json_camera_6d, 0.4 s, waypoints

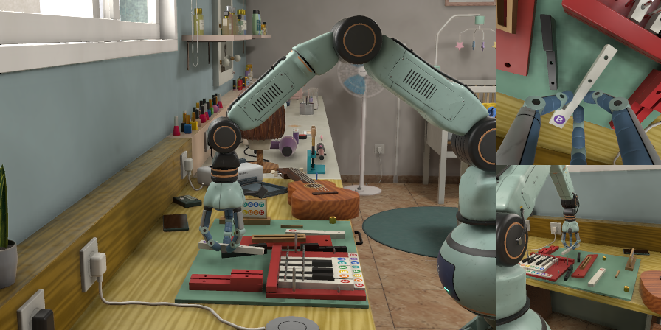R -52 180 1477, 0 98 19, -19 19 -96, 17, tips 0 -17 146, 13 9 146, -14 9 145. Base. Camera 521, -1 -98 -20
{"arm": {"position": [-0.052, 0.180, 1.477], "rotation": [0.981, 0.039, -0.191, -0.195, 0.190, -0.962], "gripper": 0.017, "thumb": [0.000, -0.017, 0.146], "index": [0.013, 0.009, 0.146], "middle": [-0.014, 0.009, 0.145]}, "base": [0.000, 0.000, 0.000]}

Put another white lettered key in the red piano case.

{"arm": {"position": [-0.012, 0.135, 1.466], "rotation": [0.724, 0.129, -0.678, -0.690, 0.149, -0.708], "gripper": 0.002, "thumb": [0.000, -0.012, 0.144], "index": [0.012, 0.006, 0.145], "middle": [-0.014, 0.006, 0.144]}, "base": [0.000, 0.000, 0.000]}
